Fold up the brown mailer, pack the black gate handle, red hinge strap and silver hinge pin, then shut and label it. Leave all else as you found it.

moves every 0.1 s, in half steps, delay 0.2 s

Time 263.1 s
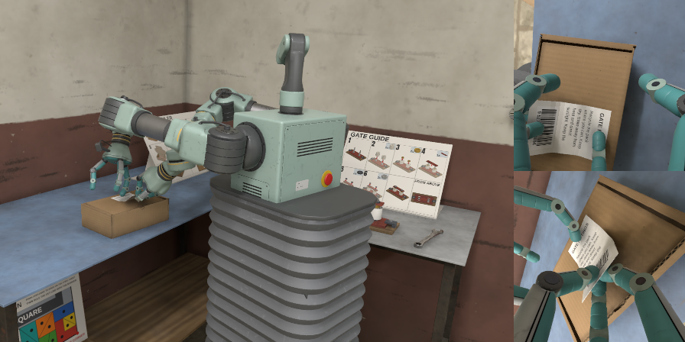C515 R412624616438565544553576462000t500492645i505502645m496502645e477549643 L387620620491589455401490500096t500558647i550471647m454473646e407553579

Lm493497501
Rt500522485i472485475m528484475 Lm492497501
Rt500508496i489494493m511494493 Lm491496501
Rt500499500i501500500m499500500 Lm490496501
Rt500498500i501501500m498501500 Lm489496500
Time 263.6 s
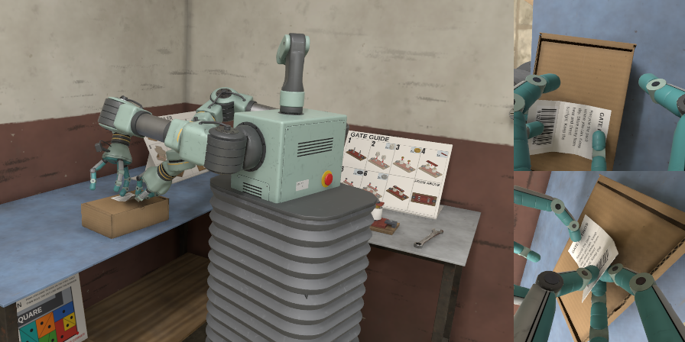C515 R412624616438566544553576462000t500492645i505502645m496502645e477549643 L387620620491589455400490499096t500558647i550471647m454473646e407553578

Rt500497500i502501500m497501500 Lm488495500
Rt500497499i503501499m496502499 Lm487495500
Rt500491500i508505500m489507501 Lm486495500
Rt500493501m487508502 Lm486494500
Rt500496501i506504501m485508502 Lm485494499
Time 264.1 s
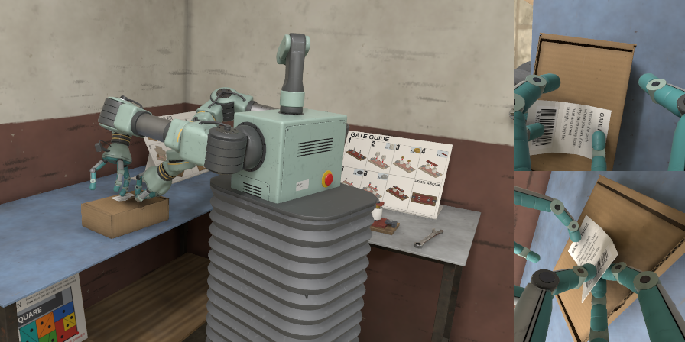C515 R412624616438566544553576462004t500487645i509504645m494503644e477549643 L387620620491589456400490499096t500558647i550471647m454473647e407553578

Ri503502501m489506502 Lm484494499
Lm483494499
Lm482494499
hold
Rm499500501 Lm481493498
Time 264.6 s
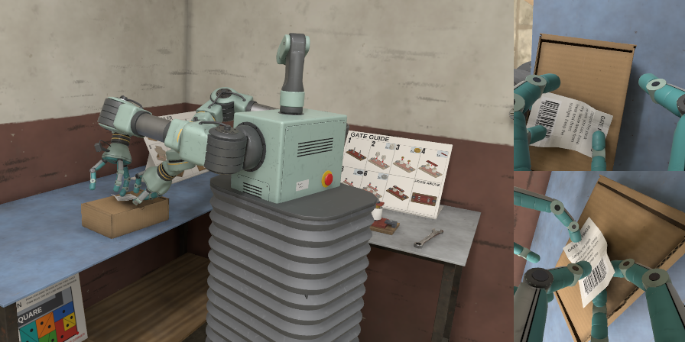C515 R412624616438565544553576462025t500481646i516509647m480512646e477549643 L387620620492589456400490500096t500558647i550471647m454472647e407553578

R504496498498502499500m500499501 Lm480493498
R514494492496506495500m504497500
R526490483492510491500m505497499 Lm479492498
R542476476486508480500 Lm479492497
R553462480479506472500t500495500i505503500m498501499 L504506498m478492497
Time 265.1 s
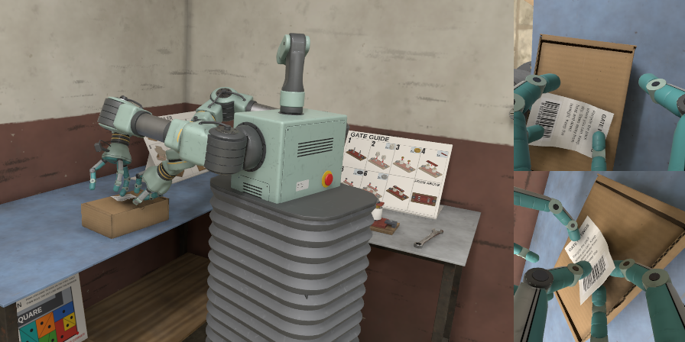C515 R413623615440567544554574460024t500481646i516509647m480511647e477549643 L387620620492589456400490499097t500558647i550471647m453472647e407553578

R561448515476502470500t500486501i512507500m490506500 L512490491
R567444555478500474500m489506500 L522476485m477492497
R569444588483500478500i508505500m492505500 L534478478
R569450600485500482500 L537494475m489495498e486502476
R567458604490500485500 L528512479m509503501
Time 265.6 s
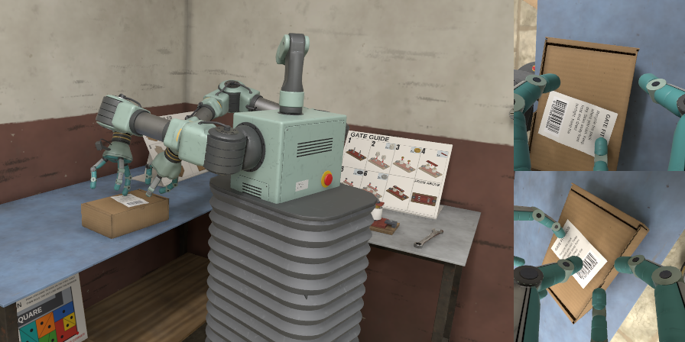C515 R425615617455582535565557449045t500468647i526515647m474515647e482543651 L389618618491589455400490500108t500558647i550471647m436467645e406552577

R564466604491500488500 L515524486500500500500m517506503
R562474608494500490500 L505524491m519507503
R560478611493500492500 L502516492m516505502
R559480613495500493500 L508494486m512504501
R557480609495500493500e604494565 L517478478
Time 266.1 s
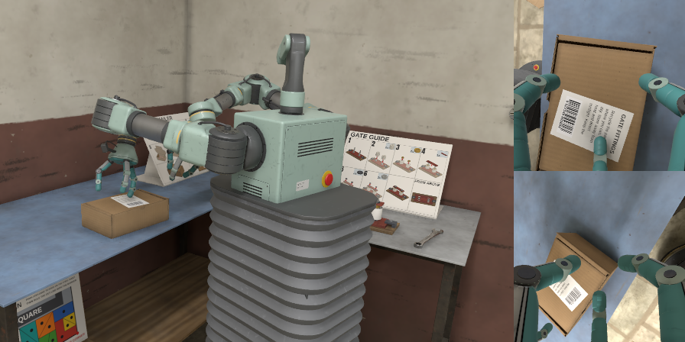C515 R439608640463589528570546445050t500467647i528516647m471517646e501538673 L393620616491590456400490500102t500558647i550471647m445470646e404553573

R549482591497500494500e589494549 L528476472
R541484570496502495500e568496535 L535490472m498499500
R525488540 L526512478m495498500
L514524487
L504522498m497499500
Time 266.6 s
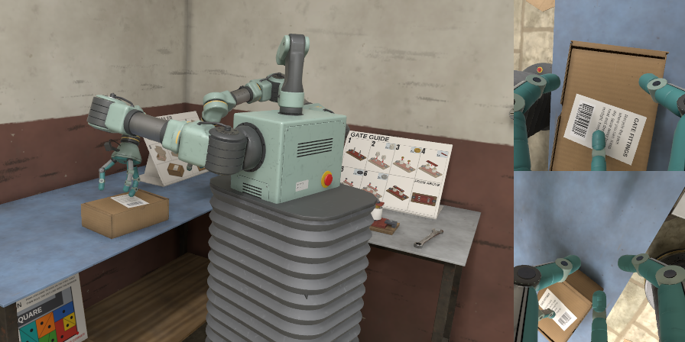C515 R449605660467591525572541444050t500467647i528516647m471517646e522536686 L398618612491589455401490500096t500558647i550471647m454472647e402551569

L502510497
L511488488
L524472479m496499501
L532474472m496499501
L534490473m499500500
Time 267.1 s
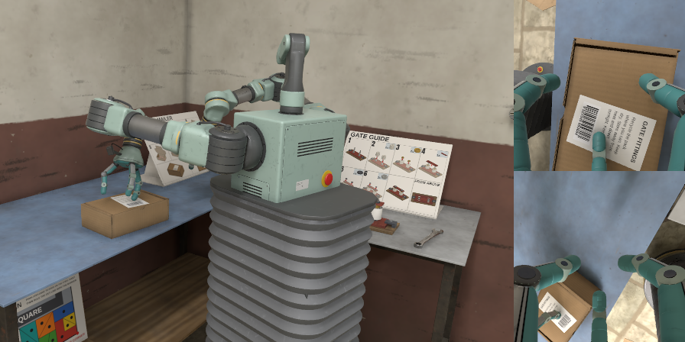C515 R450604662468591525572541443050t500467647i528516647m471517646e524536687 L399620611491589455401490500098t500558647i550471647m451471646e401553568

L527516481
L515528490
L505524496
L500506496
L487466483
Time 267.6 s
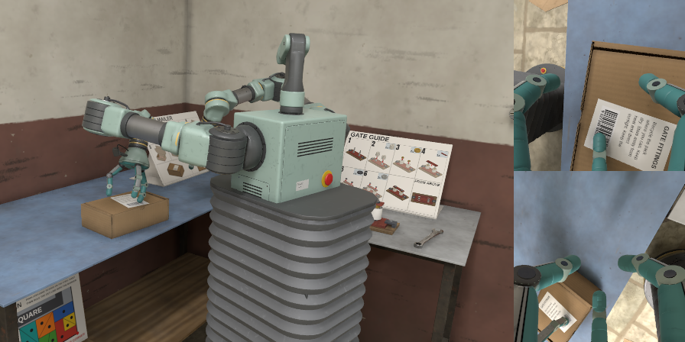C515 R450604661468591525572541443050t500467647i528516647m471517646e524536687 L405621607491589455401490500098t500558647i550471647m451472646e400553565

L470428464
L442412441
L423424418
L407442402
L400450398
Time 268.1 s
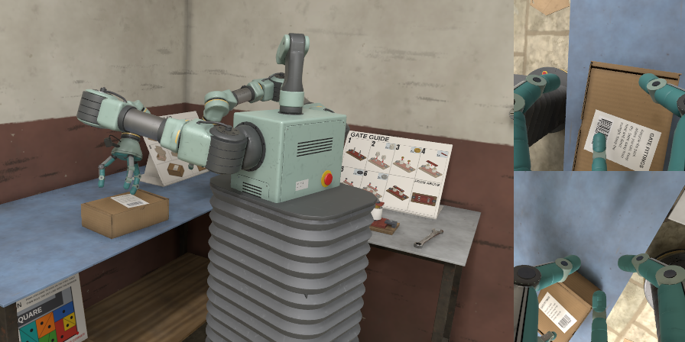C515 R450604661468591525572541443050t500467647i528516647m471517646e524536687 L398611601491589455401490500099t500558647i550471647m450471647e399547560

L399452400
L402454402
L419460416
L439468434
L465480461
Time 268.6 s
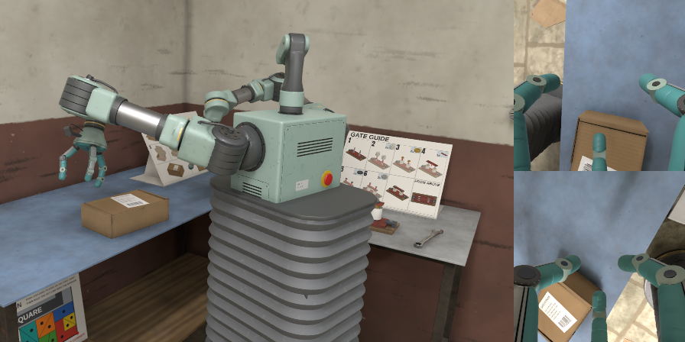C515 R450604661468591525572541443050t500467647i528516647m471517646e524536687 L377601580491589455400490500099t500558647i550471647m450471647e397537539

L485488482
hold
hold
hold
hold
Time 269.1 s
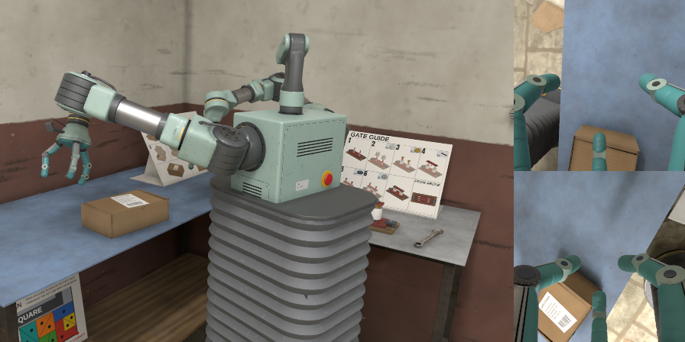C515 R450604661468591525572541443050t500467647i528516647m471517646e524536687 L370598573491589455401490500099t500558647i550471647m450471647e397535533

hold
hold
hold
hold
hold
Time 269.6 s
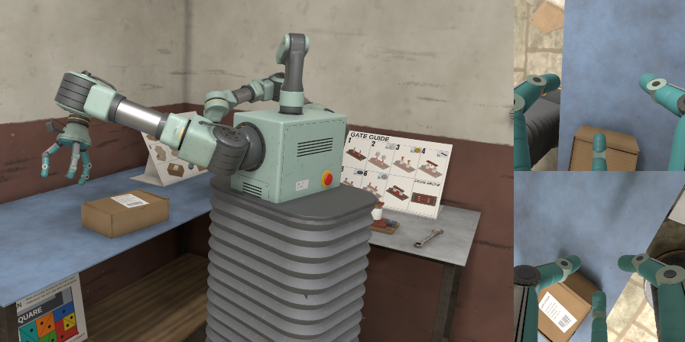C515 R450604661468591525572541443050t500467647i528516647m471517646e524536687 L370598573491589454401490500099t500558647i550471647m450471647e397535533

L504498500
hold
hold
hold
hold
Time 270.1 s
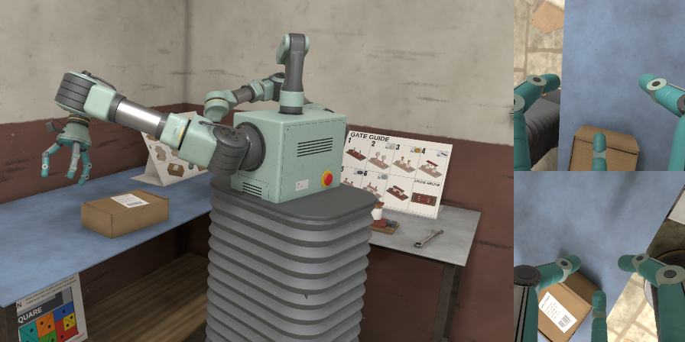C515 R450604661468591525572541443050t500467647i528516647m471517646e524536687 L370598573491589454401490500099t500558647i550471647m450471647e397535533

done
